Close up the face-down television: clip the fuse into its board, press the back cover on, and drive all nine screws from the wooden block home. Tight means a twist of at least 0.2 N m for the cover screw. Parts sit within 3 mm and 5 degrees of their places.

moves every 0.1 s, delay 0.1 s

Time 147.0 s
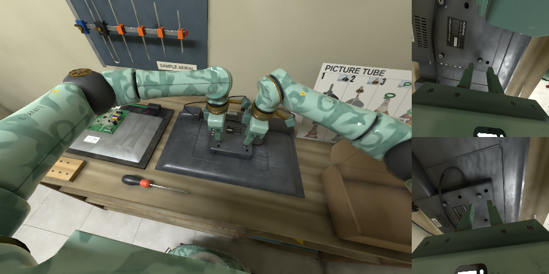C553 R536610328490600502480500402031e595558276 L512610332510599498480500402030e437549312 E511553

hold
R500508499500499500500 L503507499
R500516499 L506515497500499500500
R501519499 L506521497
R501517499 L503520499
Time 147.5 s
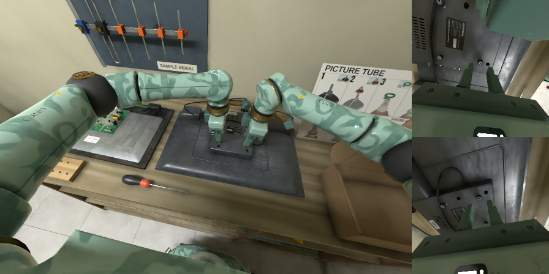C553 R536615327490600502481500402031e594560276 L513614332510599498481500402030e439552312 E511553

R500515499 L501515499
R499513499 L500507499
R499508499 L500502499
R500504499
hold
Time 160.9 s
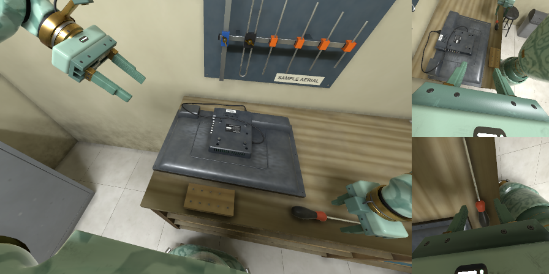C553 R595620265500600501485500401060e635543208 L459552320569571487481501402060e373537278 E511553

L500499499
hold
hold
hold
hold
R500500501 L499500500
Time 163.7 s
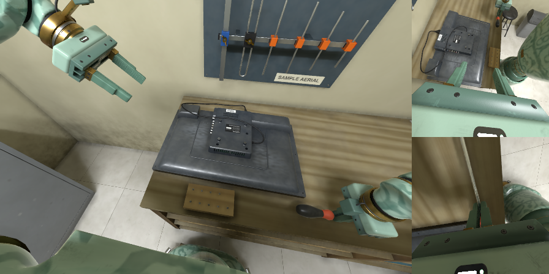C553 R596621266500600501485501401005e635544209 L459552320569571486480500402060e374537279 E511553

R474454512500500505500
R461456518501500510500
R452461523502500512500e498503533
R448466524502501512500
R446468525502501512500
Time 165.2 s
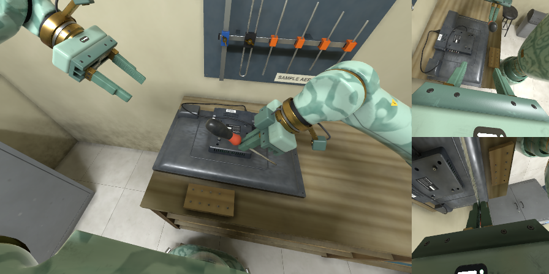C553 R516582304444582511481500402005e608560266 L460552320569571486480500402060e374537279 E511553

R444498527503501513500 L534507492
R463498517502501509500 L544509490
R486499506 L542508491e516502520
L527504494
R501500500 L510500497
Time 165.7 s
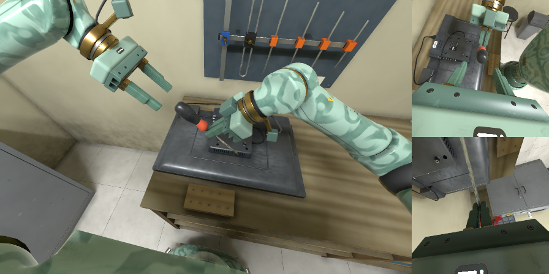C553 R500582312434574513480500402005e596566272 L477556316569571486480500402060e380538287 E511553

hold
hold
hold
L501499499
R500499499
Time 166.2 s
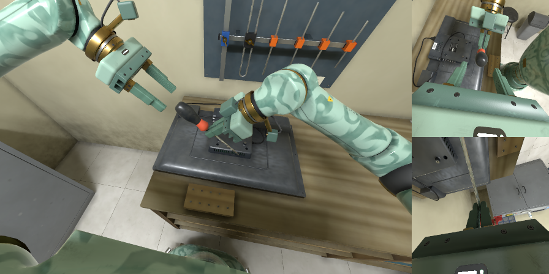C553 R500582312434574513480500402005e596566272 L478556316569571486480500402060e381538288 E511553

hold
hold
L507506497
L516515495499501501486
L525524493
L530529493
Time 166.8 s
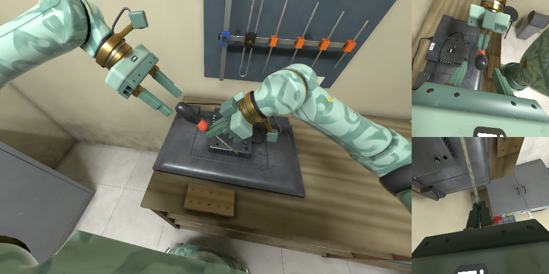C553 R500582312434574513480500402005e597566272 L484561315569571485479499402046e384541291 E511553

L532532492
L530531492
R500499499 L523524494
L515514496
L507506498
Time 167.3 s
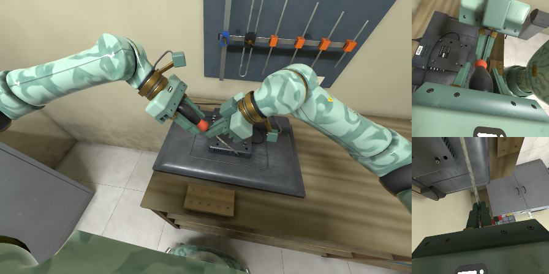C553 R500582312435574513480500402005e597566272 L497575312569571485479499402046e391548296 E511553

L503503498
L502503498500500500460
L502503498500500500460
L502502499500500501465
hold
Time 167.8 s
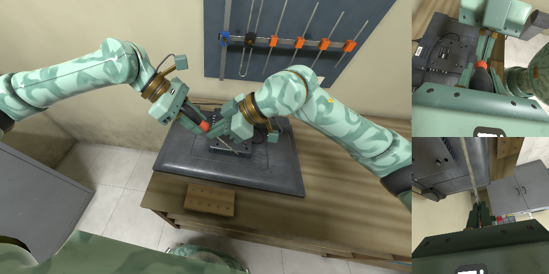C553 R501583312435575513480500402005e597566271 L497575312569571485479499402035e392548296 E511553

hold
L502502498500500500500
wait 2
R497497500501500501525
hold
L501501499
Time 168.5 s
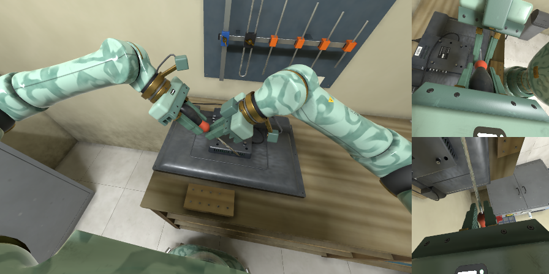C553 R500582312434574513480500402030e597566272 L498576312569571485479499402035e392549297 E511553

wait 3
L500499500
hold
hold
R513486496
R525474493
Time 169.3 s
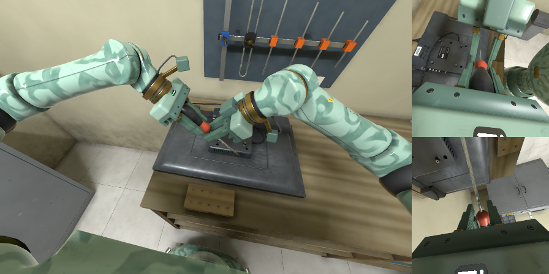C553 R502580311434574513480500402030e598565271 L498576312569571485479499402035e392549296 E511553

R534471490500500498500
R540476486499500496500 L499499496500499503500
R549486480498500491500 L496496483499495515500
R556495474497499486500 L494492468498490529500
R561501470497499484500 L494494459499486537500
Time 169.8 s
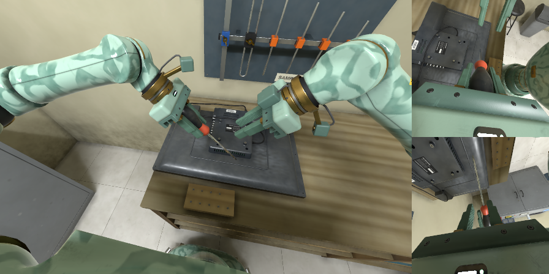C553 R525570303443582512480500402030e614554262 L496574305555583488487494401035e396541300 E511553

R562504469496500484500 L495499458500485538500e551435525
R562505469496500484500 L496506458502484537500e566433520
R561505469496499483500 L497510461504484535500e576439512
R561505469496499483500 L498507475504489523500e554464505
R562504469496500483500 L499502490e522484500
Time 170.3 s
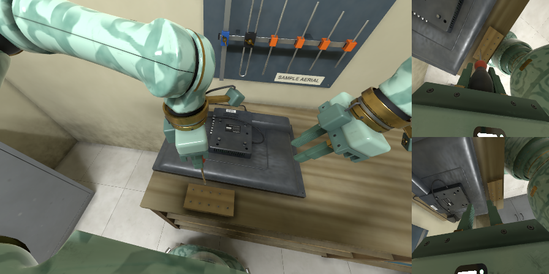C553 R556573287468595507480500402030e628543242 L494577286500600500517500401035e425512309 E511553

R561504469496500483500 Le503499500
R560504469496500483500
R562504469496500484500
R558503471497500485500
R537502481498499490500
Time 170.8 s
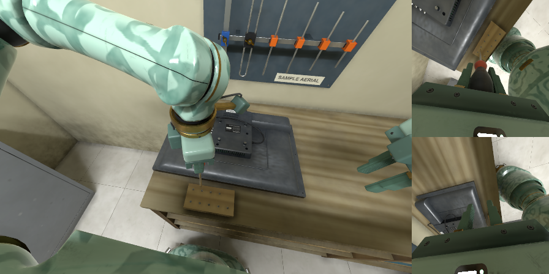C553 R588575272495600501480500402030e635536216 L494577286500600499517499402035e426512309 E511553

hold
R502500499499500498500
hold
hold
hold
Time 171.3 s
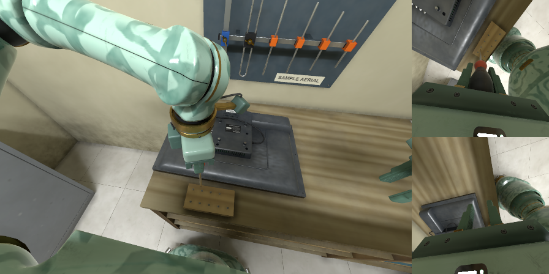C553 R592575270500600500480500402030e636535214 L494577286500600499517500401035e426512309 E511553

hold
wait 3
L500506498
L501514498
L501517498
L501516499
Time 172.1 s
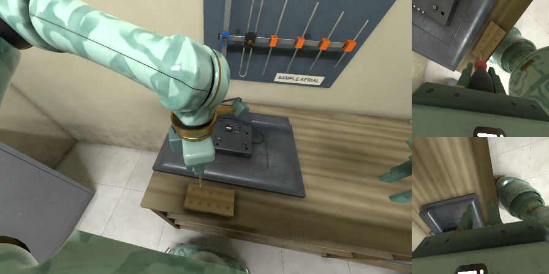C553 R592575270500600500480500402030e636535214 L495581286500600499517500402035e427515310 E511553

L500512499
L500509499
L500505500
R500500500 L500506500
hold
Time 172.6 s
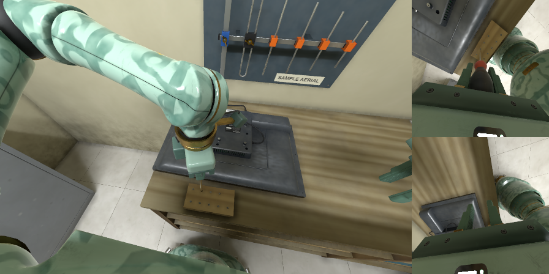C553 R592575270500600500480500402030e636535214 L495586286500600499517499401035e428518311 E511553

hold
hold
hold
L499496500
L499487500500497500500
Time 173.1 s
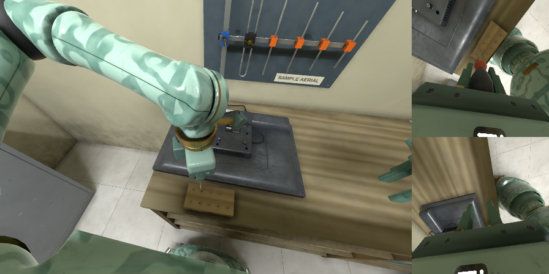C553 R592575270500600500480500402030e636535214 L495586286500600499517499401035e428517311 E511553

L503483496500479500500
L507484491500459500500
L510486489500449500500
L510487489500447500500
L509487489500447500500
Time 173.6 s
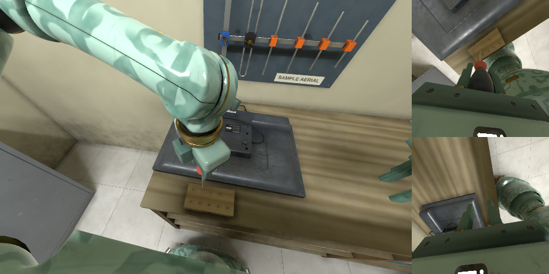C553 R592575270500600500480500402030e635535214 L498578282500600500568500427035e433502306 E511553

L509487489500447500500
L506492493500448500500e509473484
L502497497500447499500
L500499500500447499500
L499499500500447500500
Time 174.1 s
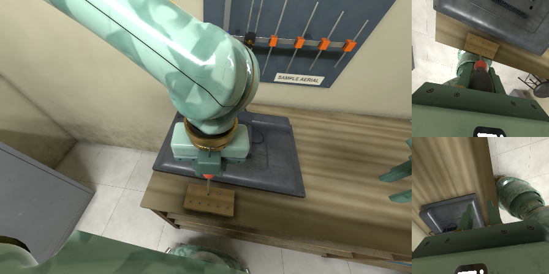C553 R592575270500600500480500402030e635535214 L501575279501600500599499514035e438486296 E511553

L500499499500447500500
L500499500500451500500
L499499500500469500500
hold
hold
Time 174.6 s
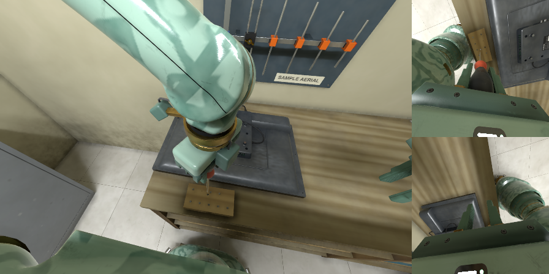C553 R592575270500600500480500402030e635535214 L500575279500600500562499578035e442478288 E511553

L500499500
L500497500500500500500
L500484502
L501472508
L504473524500499500500
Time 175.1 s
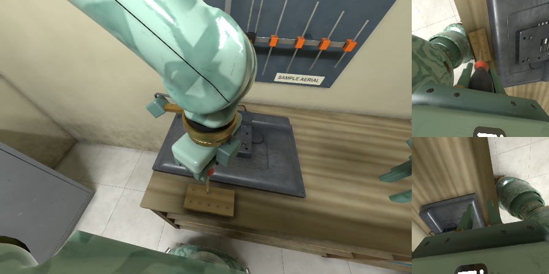C553 R592575270500600500480500402030e635535214 L501569280501600500562499578035e438476286 E511553

L506483541500497500500
L507492553500496500500
L508497557500496500500
L508500558501496500500
L508501558501496500500
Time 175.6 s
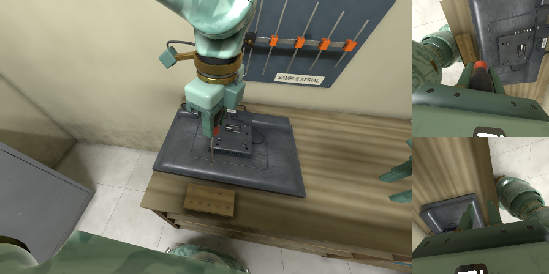C553 R592575270500600500480500402030e636535214 L505564306501600499557500582035e438483293 E511553

L508502556501497500500
L507505551501497500500
L505509534502496500500
L502512516502496500500
L501508504501498500500
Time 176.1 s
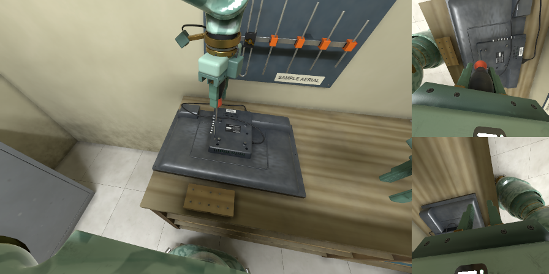C553 R592575270500600500480500402030e635535214 L508568327501600500551500586035e443492300 E511553

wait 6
L500499499
hold
hold
L505504497
L509509494
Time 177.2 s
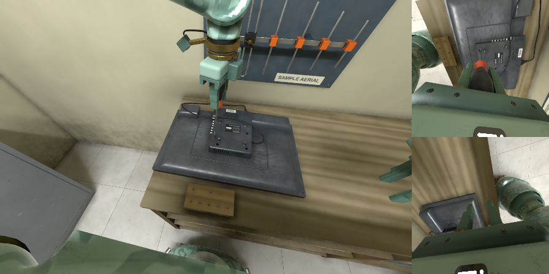C553 R592575270500600500480500402030e636535214 L508568327501600500551500586035e444492300 E511553

L508514495
L503515498
L500512500
L499506500
L500504499
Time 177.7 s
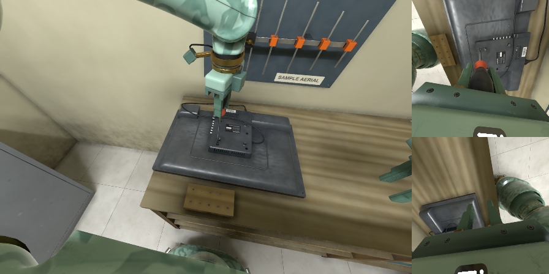C553 R592575270500600500480500402030e636535214 L511575326501600500551500586035e447495302 E511553

L500503499
hold
hold
hold
L500500499
hold
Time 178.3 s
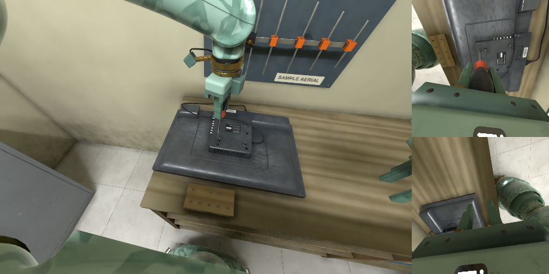C553 R592575270500600500480500402030e636535214 L511576326501600500551500586035e447496302 E511553

hold
L499499500
hold
hold
hold
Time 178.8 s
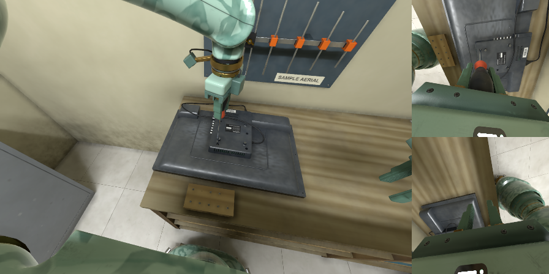C553 R592575270500600500480500402030e636535214 L511577326501600500551500586035e447496302 E511553

L500500499
L500501499
hold
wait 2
L500502500
L500503500500504500500
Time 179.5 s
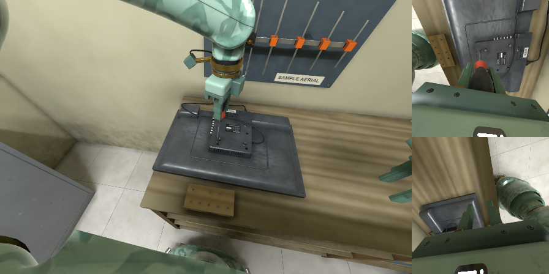C553 R592575270500600500480500402030e636535214 L511577326501600500551500586035e447496302 E511553

L500504500500524500500
L499504500500546500500
L499504500500558500500
L499504500500560499500
L500504499499561500500
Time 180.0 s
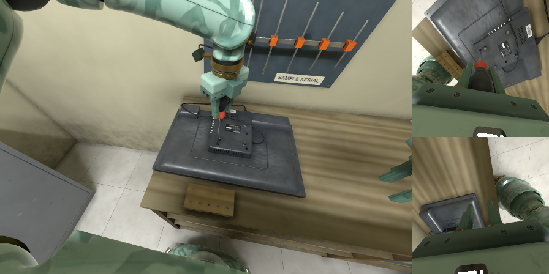C553 R592575270500600500480500402030e636535214 L511577326500600500592500538035e443504307 E511553

L500504500499561500500
L500504499499561500500
L499504499499561499500
L499504499499562499500
L499504500499562500500
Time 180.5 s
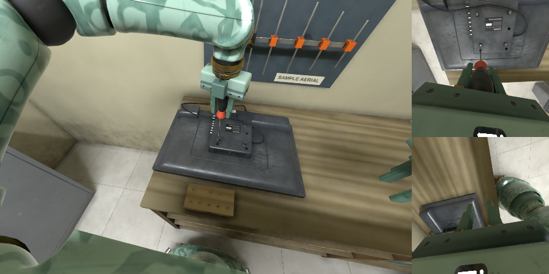C553 R592575270500600500480500402030e636535214 L511577326500600500578501437035e440516311 E511553

L500504500499562500500
L500504500499561500500
L499504499499561500500
L499504499499561500500
L500504499499561500500
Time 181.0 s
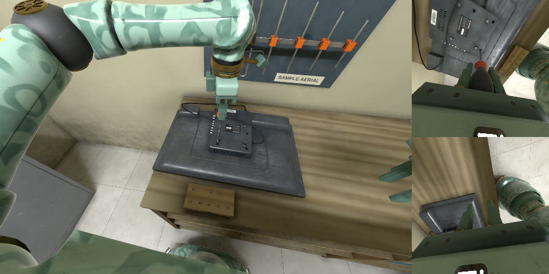C553 R592575270500600500480500402030e636535214 L511577326500600501480501402035e439527313 E511553

L500504499499562501500
L500504499499562501500
L499504499499561500500
L499504499499561500500
L499504499499562500500
